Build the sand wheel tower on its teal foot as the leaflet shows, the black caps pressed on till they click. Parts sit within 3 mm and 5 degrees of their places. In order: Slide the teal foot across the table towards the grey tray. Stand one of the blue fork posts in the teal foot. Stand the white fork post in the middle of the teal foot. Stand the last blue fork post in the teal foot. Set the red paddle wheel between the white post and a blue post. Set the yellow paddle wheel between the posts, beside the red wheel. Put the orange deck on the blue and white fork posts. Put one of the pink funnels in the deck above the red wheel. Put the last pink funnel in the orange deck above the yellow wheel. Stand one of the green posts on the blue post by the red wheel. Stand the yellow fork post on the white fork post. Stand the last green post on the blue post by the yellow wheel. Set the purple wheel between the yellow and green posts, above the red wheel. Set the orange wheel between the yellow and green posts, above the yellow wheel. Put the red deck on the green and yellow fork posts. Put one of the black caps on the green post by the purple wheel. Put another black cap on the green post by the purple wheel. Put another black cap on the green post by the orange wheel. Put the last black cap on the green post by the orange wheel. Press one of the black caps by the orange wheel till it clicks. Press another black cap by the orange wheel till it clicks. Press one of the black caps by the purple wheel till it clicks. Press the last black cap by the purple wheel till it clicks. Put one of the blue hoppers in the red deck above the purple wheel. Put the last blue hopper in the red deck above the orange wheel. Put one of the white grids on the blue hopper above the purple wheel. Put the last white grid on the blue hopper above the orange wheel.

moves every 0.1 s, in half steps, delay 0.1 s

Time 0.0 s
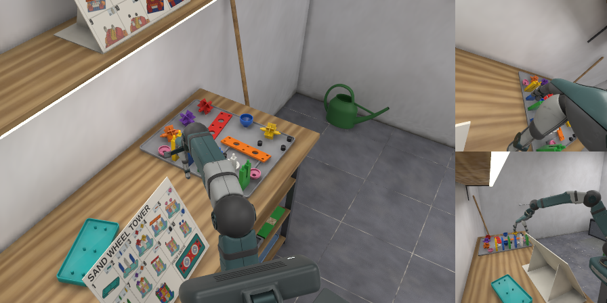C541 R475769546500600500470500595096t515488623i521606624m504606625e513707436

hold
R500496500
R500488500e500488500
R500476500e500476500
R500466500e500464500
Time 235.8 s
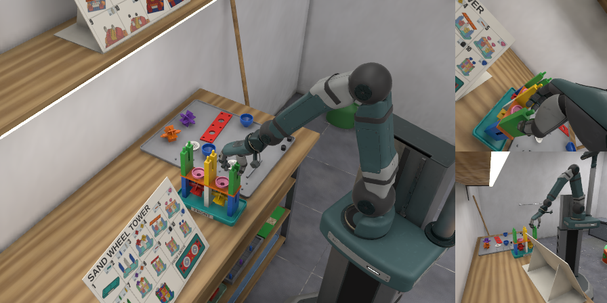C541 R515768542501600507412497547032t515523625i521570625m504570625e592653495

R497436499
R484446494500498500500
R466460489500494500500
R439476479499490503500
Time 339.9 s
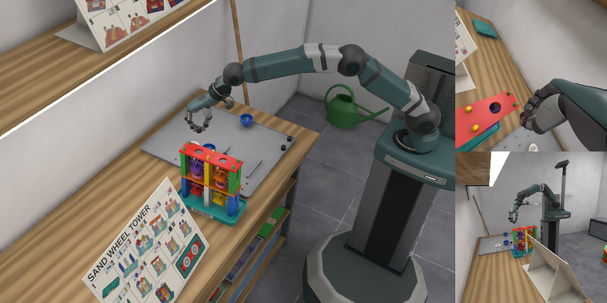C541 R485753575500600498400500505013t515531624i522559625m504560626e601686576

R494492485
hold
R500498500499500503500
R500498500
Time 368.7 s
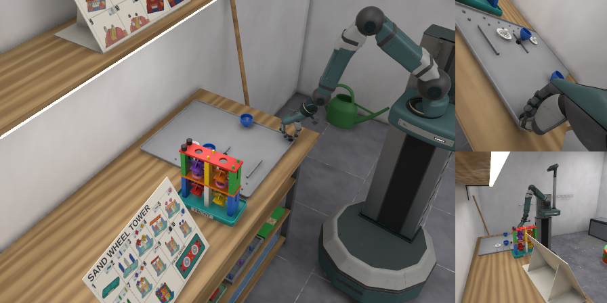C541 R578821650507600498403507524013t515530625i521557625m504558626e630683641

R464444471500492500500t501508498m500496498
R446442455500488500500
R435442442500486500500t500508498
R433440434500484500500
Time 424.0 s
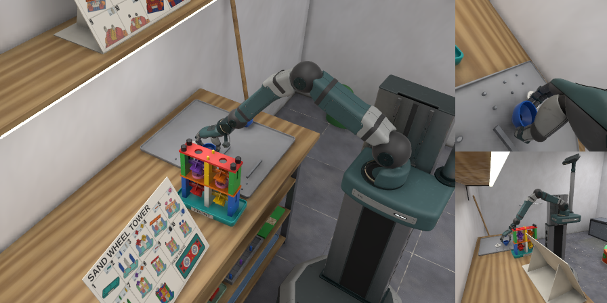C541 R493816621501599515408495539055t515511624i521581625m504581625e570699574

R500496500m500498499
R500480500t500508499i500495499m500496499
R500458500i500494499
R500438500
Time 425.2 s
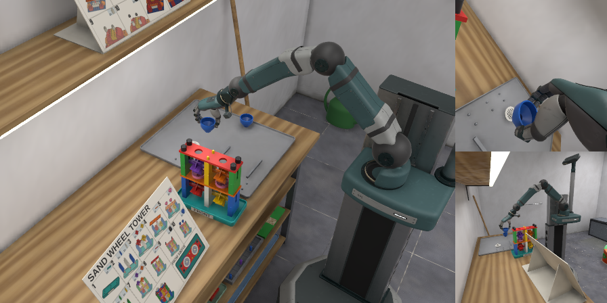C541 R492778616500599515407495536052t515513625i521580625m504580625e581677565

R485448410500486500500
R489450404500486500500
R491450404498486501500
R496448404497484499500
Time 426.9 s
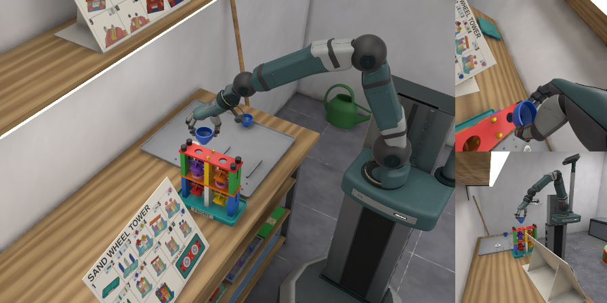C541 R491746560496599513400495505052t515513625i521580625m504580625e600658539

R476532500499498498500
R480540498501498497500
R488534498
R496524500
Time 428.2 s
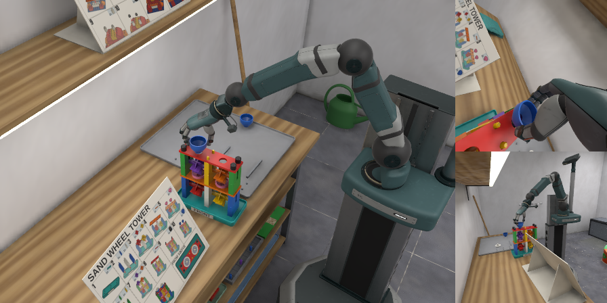C541 R486756560497599514400496503052t515513625i521580625m504580625e593661540

R500506504
R501510502
R500514500
R500518500
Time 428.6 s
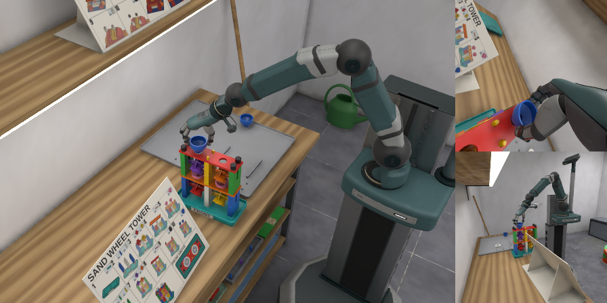C541 R486757561497599514400496504052t515513625i521580625m504580625e592662541

R500516500
R500510500
hold
hold
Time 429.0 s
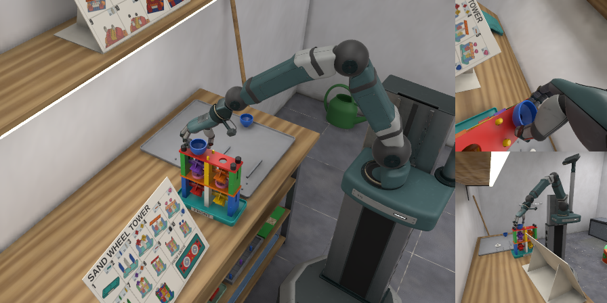C541 R486760561497599514400496504052t515513625i521580625m504580625e591663541

Rt501504500i499497500m500499500
Rt500499500i500499500m500499500
Rt500498500i500502500m500502500
Rt500496500i500504500m500504500
Rt500494500i500507500m500508500
Rm500506500
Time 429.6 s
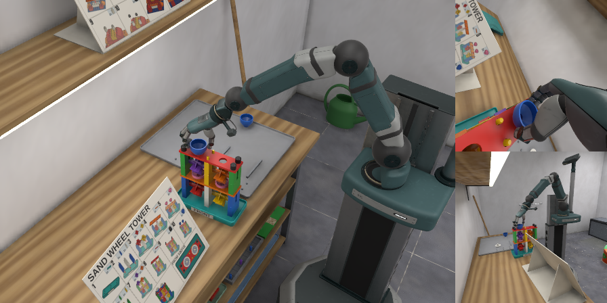C541 R486761561497599514400496504061t515509625i521584625m504584625e591663541

Rt500497500m500503500
hold
R500488500
R500470500
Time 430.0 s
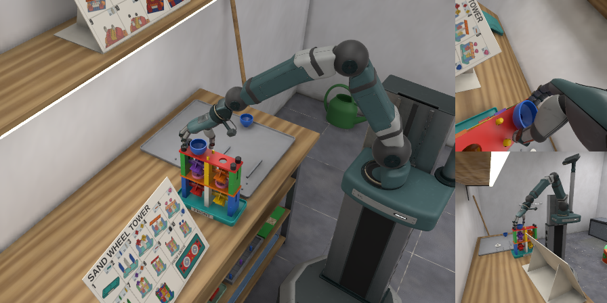C541 R486760561497599514400496504067t515506625i521587625m504587625e591663541

R502456506500502500500
R506452513500504500500
R516464532498510501500
R529482557496518500500
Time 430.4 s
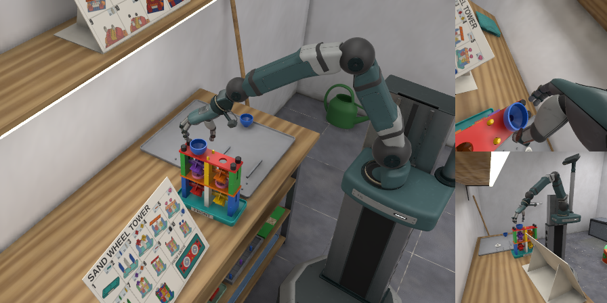C541 R487752563497599513400496506067t515506625i521587625m504587625e594661541

R540496578494524501500
R550500590494526501500
R557500593494528501500
R563500595494530501500
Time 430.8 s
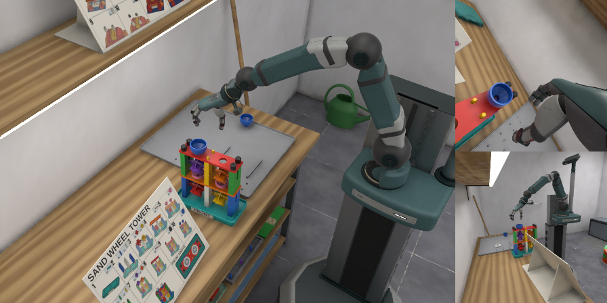C541 R496751579498600509403496524067t515506625i521587625m504587625e599659544

R566500593494530501500
R569500590494530502500
R572500586494530502500
R578500584494530502500
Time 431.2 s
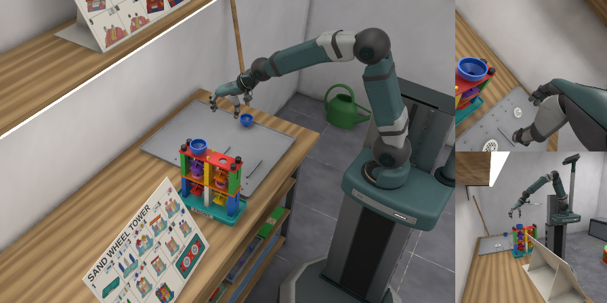C541 R512751599498600504412496547067t515506625i521587625m504587625e607656548

R581500581494530502500
R585500576494530502500
R588498573494532502500
R591500570494532502500
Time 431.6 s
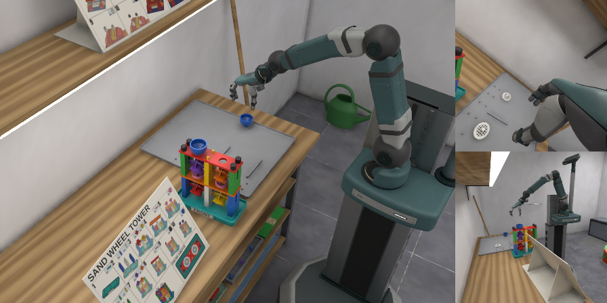C541 R527751613497600501423497564067t515506625i521587625m504587625e612655549

R593500564494532502500
R596500561494532502500
R598500556494532502500
R596500550495532504500
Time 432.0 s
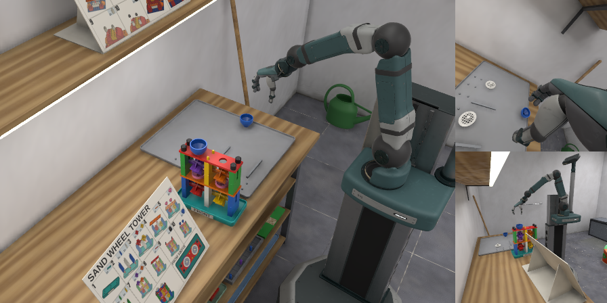C541 R545751625494600497440498580067t515506625i521587625m504587625e618653549

R583500541495528504500
R565500529496520502500
R541500519498512501500
R519500509
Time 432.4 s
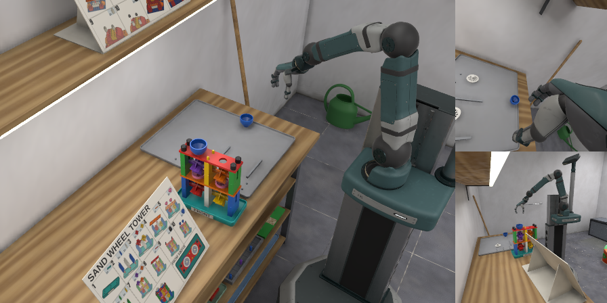C541 R561751633490599495457500590067t515506625i521587625m504587625e624652548

hold
hold
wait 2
R492516512t500498499i500503500m500503500
R481534528
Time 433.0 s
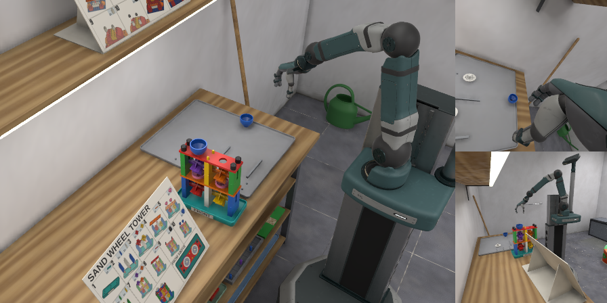C541 R562751633490599496457500590067t515506625i521587625m504587625e624652548

R469556544t500498500
R461568556501502502500
R456576560
R457578562499502503500
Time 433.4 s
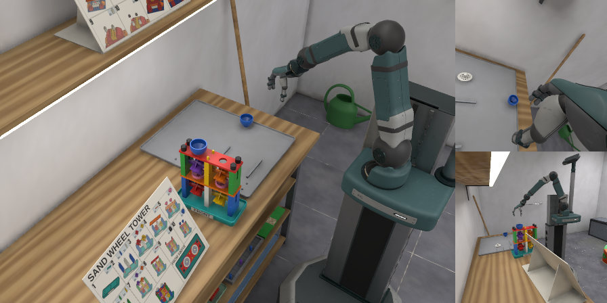C541 R556761641490599495457500590072t515503624i521590625m504590625e616657560

R455580563
R455580563
R455580563501502502500
R456580565
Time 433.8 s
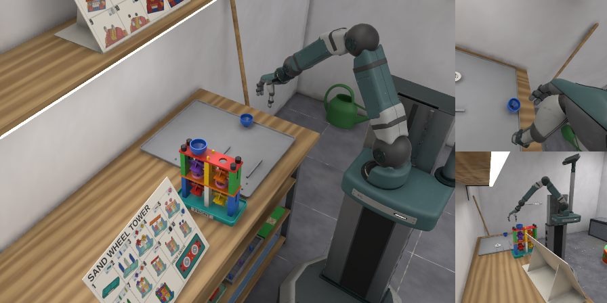C541 R547778655489599494458501591072t515503625i521590625m504590625e605669577

R456580565501502502500
R459578561
R464574553502502504500
R470570541
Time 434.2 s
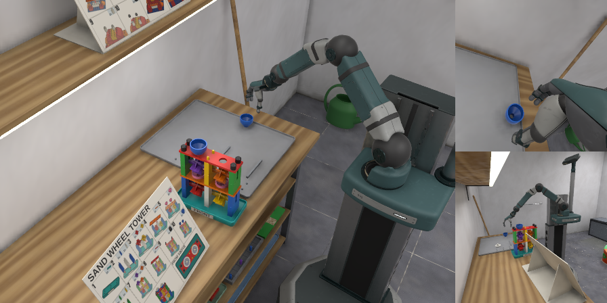C541 R537795668489599494459501591072t515504625i521590625m504590625e596686590

R482558525
R492542512
R499524503
R500510500
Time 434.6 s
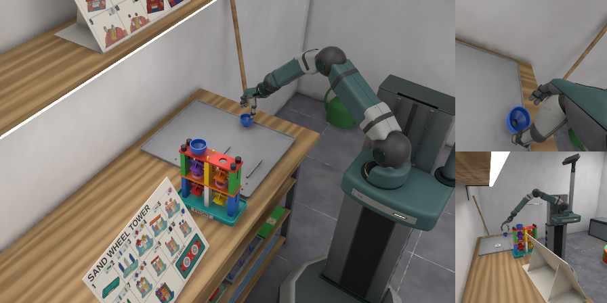C541 R533808674488599494460500592072t515504625i521590625m504590625e592699596

R500504500
hold
hold
hold
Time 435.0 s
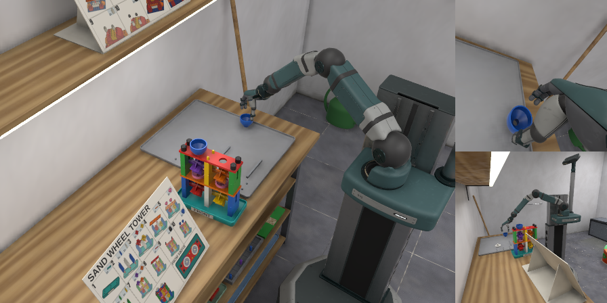C541 R533809674487599495460500592072t515504625i521590625m504590625e592700596

R497514499
R495528498
R497536497
R499532498
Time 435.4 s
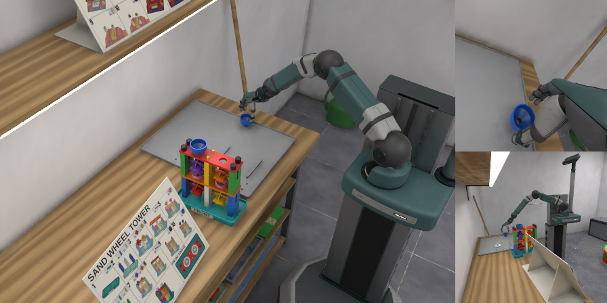C541 R532813674487599494460500592072t515504625i521590625m504590625e591702597

R500518500
R500508500
hold
hold
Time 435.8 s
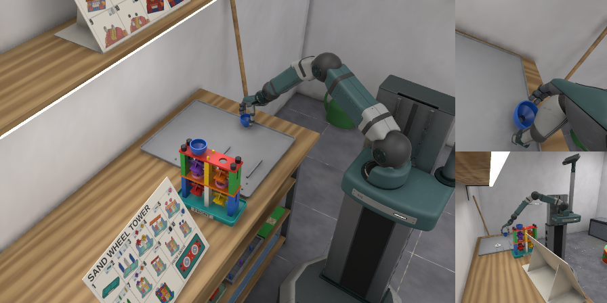C541 R532816674487599495460500592072t515504625i521590625m504590625e590705598

Rt500504500i500494500m500495500
hold
Rt500504500i500494500m500495500
Rt500504500i500495500m500495500
Rt500504500i500495500m500495500
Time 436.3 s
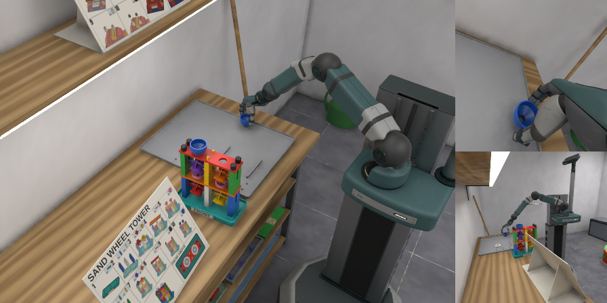C541 R532816674487599495460500592062t515507625i521584625m504585625e590705598

Rt500504500i500495500m500495500
Rt500504500i500495500m500495500
Rt500504500i500495500m500495500
Rt500499500i500501500m500495500
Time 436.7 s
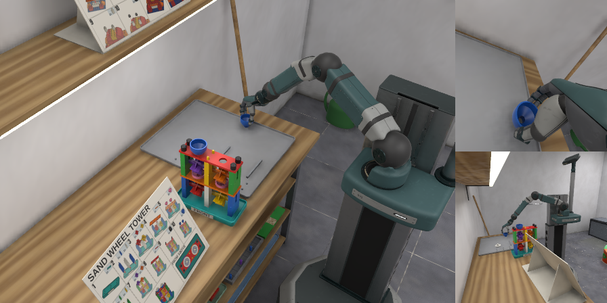C541 R532816674487599495460500592054t515511625i521579625m504580625e590705598

Rt500503500i500499500m501500500
Rt500508500i500496500
Rt500510499i500495499m500500499
R500496500i500494499m500497499
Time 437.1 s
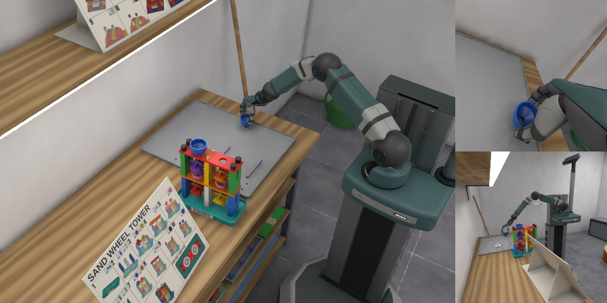C541 R532816674487599495460500592052t515512625i522578625m504579625e590705598

R496478495m500496499
R492458486500498500500
R479450466500494500500
R465450443500490500500
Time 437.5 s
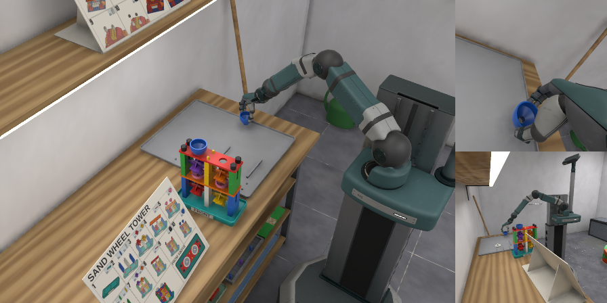C541 R530809670487599494458500591052t515512624i522578625m504579625e590699595

R455452426500488500500
R450452415498486501500
R451452408497484499500
R453452407497484499500
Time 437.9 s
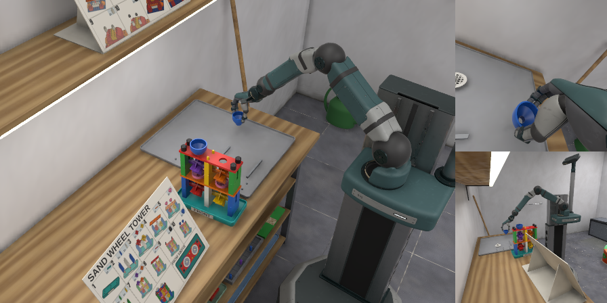C541 R521799653488599493449500586052t515512624i522578625m504578625e588688585

R457450405498484501500
R461450404498484501500
R462450403498484501500
R466450401498484501500
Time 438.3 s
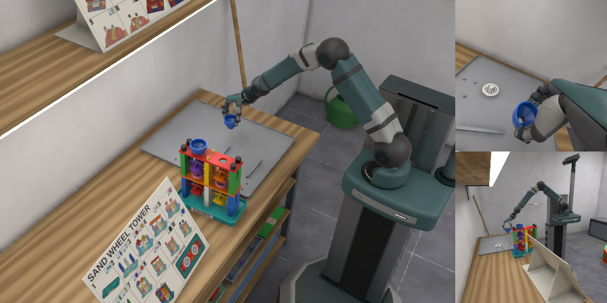C541 R514790636488599491441500581052t515512624i522578625m504578625e588680577

R470448400498484501500t502508500i499494500
R473448398498484501500
R478448398500484500500
R481448399500482500500
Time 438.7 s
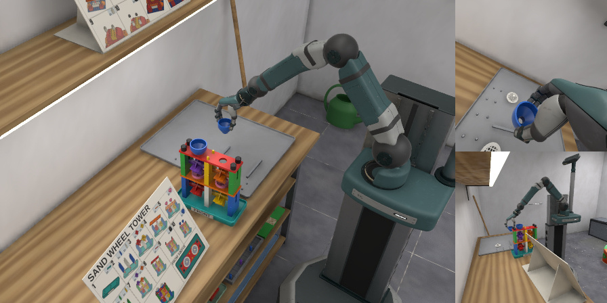C541 R507778613489599489431500572052t516511625i521578626m504578625e591669562

R484448398497482499500
R489448398497484499500
R492446397498484501500t500509499
R497444397498484501500
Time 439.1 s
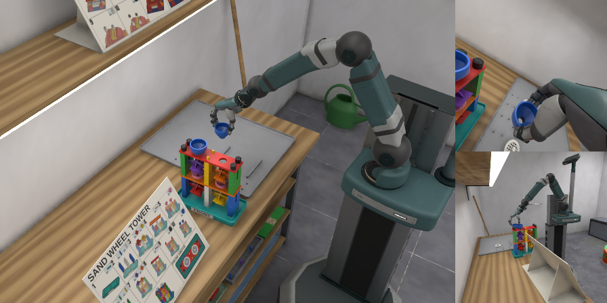C541 R505767592490599488422500563052t516511625i521578626m504578625e597661551

R501444397497482499500
R504444398499482498500
R508444398498482501500
R511444399498482501500
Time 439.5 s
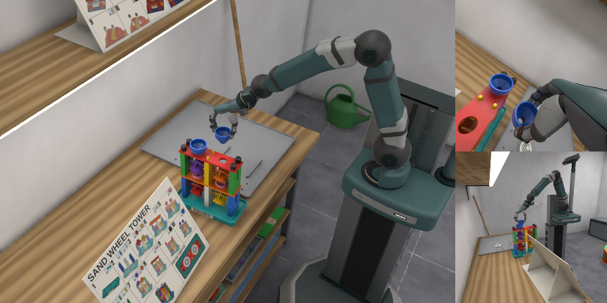C541 R507755571492599486415500552052t516511624i521578626m504578625e607655541

R517444403497482499500
R518448411497484499500
R516460430498488501500
R511470450498490501500t499508499i500494499
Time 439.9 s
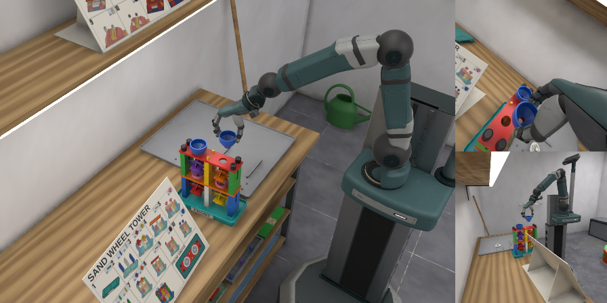C541 R511744553493599485409500542052t516511624i521578626m504578625e618652536

R505484472
hold
R498500496
hold
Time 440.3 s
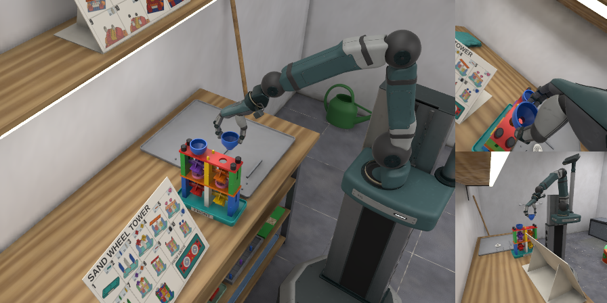C541 R512742550494599484408501540052t515511624i521577625m504578625e620651535

R497502499
R491514499
R483528501500498500500
R478544501501498502500
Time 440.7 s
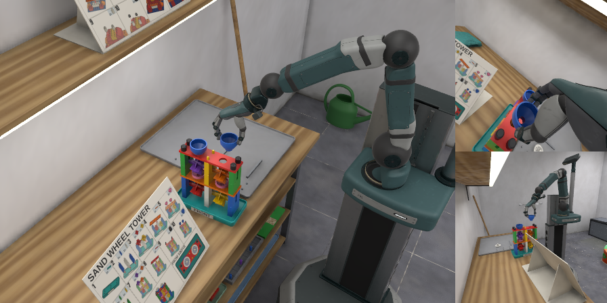C541 R510744550494599484408501540052t515511624i521577625m504578625e619651535

R478552501501498502500
R487546501
R494534501
R500518500t501509500m499498500
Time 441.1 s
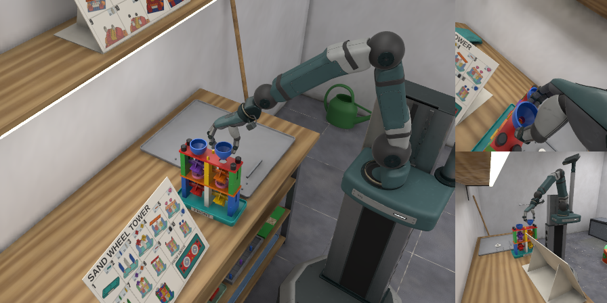C541 R507754550494599485408500539052t515511624i521577625m504578625e611653536

R500508500
hold
hold
R500500500
hold
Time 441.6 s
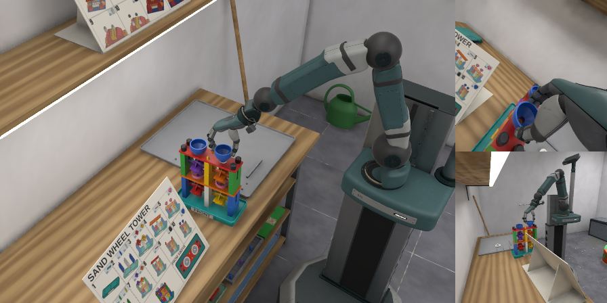C541 R507756550493599485408500539052t515511624i521578625m503578625e609654537

hold
R501502502502498499500
R501502506
R501502506502498499500
R501502506502498499500
R500504504502498499500
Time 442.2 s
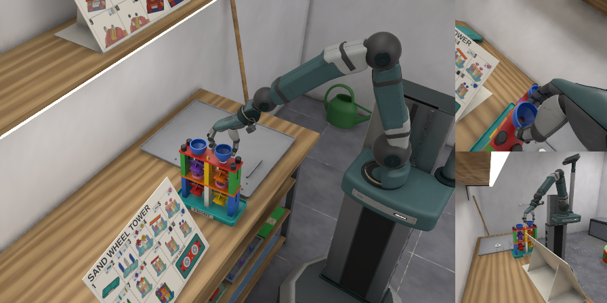C541 R507756551494599486407500538052t515511624i521578625m503578625e609654537

R501504502
R500510500
R500514500
R500516500
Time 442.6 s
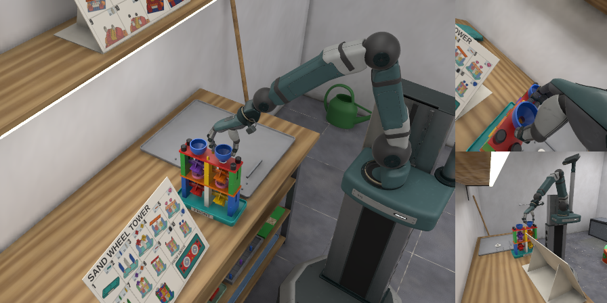C541 R507757551494599487407500537052t515511624i521578625m503578625e608654537

R500516500
R500510500
hold
hold
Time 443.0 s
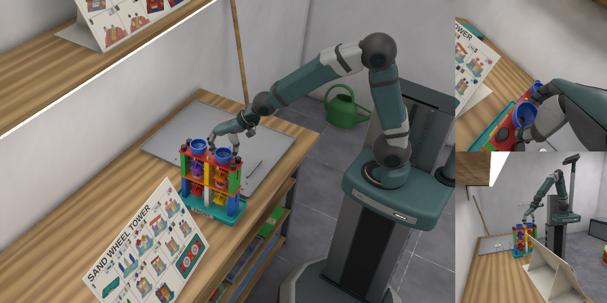C541 R507760551494599487407500537052t515511624i521578625m503578625e606655537

Rt501507500i500496500
Rt500502500i500499500m500499500
Rt500499500i500501500m500501500
Rt500497500i500503500m500503500
Rt500495500i500505500m500506500
Rt500494500i500509500m500508500
Rt500497500i500507500m501506500
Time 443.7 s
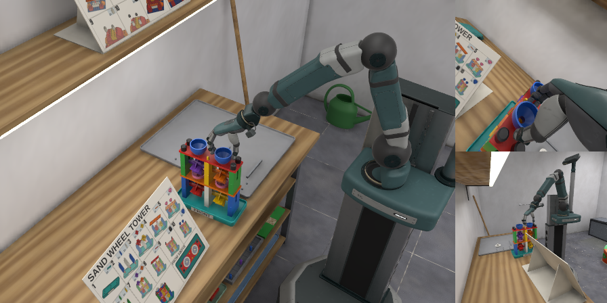C541 R507760551494599487407500537063t515506625i521584626m503584625e606655537

Ri500504500
R500496500t500501500
R500480500
R500462500
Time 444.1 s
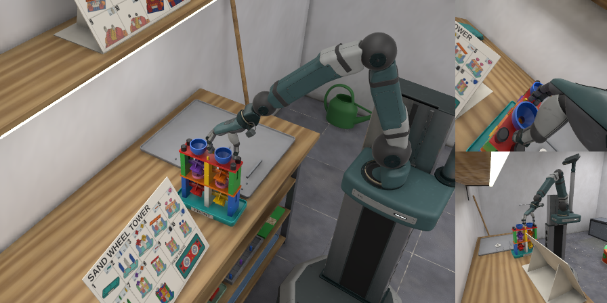C541 R507759551494599487407500537067t515506624i521588626m504587625e607655537

R495454509
R486458519502502499500
R471476543504502498500
R456492569506504499500
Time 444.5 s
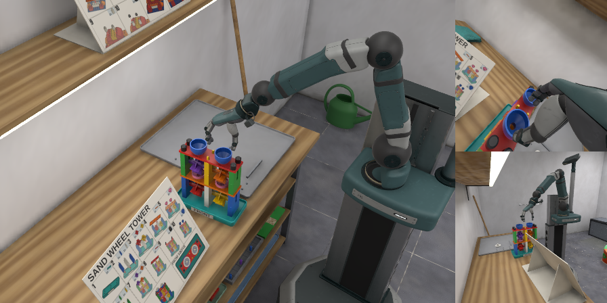C541 R505751554494599487408500538067t515506624i521588626m504587625e610654537

R448500588506506499500
R450500596506508498500
R453498599506506498500
R458500601507506497500
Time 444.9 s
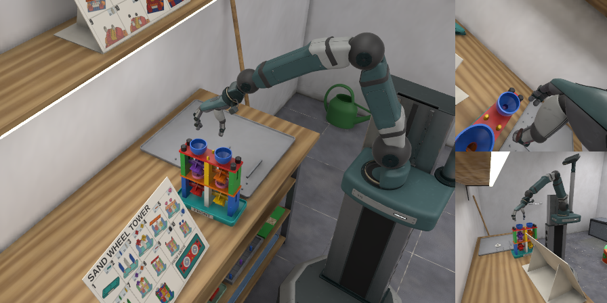C541 R494751572496600492409500542067t515506624i521588626m504587625e600658543

R463500605506506499500
R467500606506506499500
R472498606506506498500
R475500609506506498500
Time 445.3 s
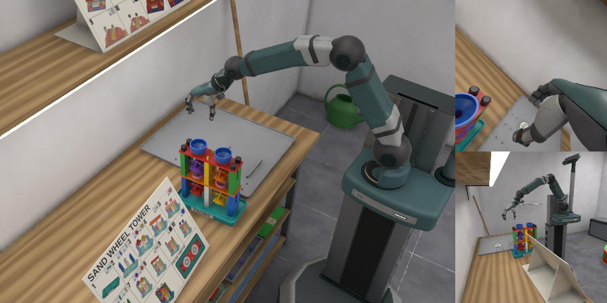C541 R486751594498600496411500546067t515506624i521588626m504587625e591665551

R478500610506506498500
R484500609506506498500
R489498605506506498500
R492500597506506499500
